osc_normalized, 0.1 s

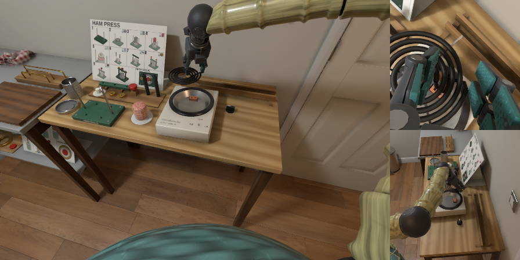R 828 -71 1027, 50 6 -87, 14 -99 1, 51. Camera 130 -8 1400, 68 -6 -73, -9 -100 0

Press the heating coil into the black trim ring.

[-0.027, 0.021, 0.001, 0.000, 0.002, 0.205, 0.25]
